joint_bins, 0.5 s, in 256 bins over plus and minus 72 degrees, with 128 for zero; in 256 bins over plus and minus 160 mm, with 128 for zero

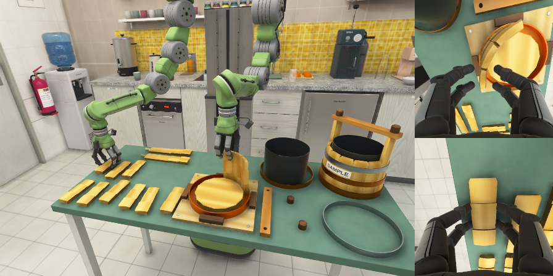R joints 35 16 13 55 31 -101 -94, 459 -461 816, 0 0 -100, -1 100 0, 39, tips 18 -27 146, 18 27 146, -18 27 146, -18 -27 146. L joints -13 -10 52 62 131 132 -47, 483 106 949, -1 2 -100, 98 -20 -2, 34, tips 19 25 147, 18 -25 147, -18 -25 147, -18 25 147. Torso joints 843. Base. Camera 1228 248 1370, -87 -26 -43, -27 96 -4

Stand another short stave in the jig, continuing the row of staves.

128 116 147 140 150 96 152 48 128 128 128 128 128 128 128 128 128 128 128 128 127 124 142 128 117 146 126 69 128 128 128 128 128 128 128 128 128 128 128 128 128 128 128 128
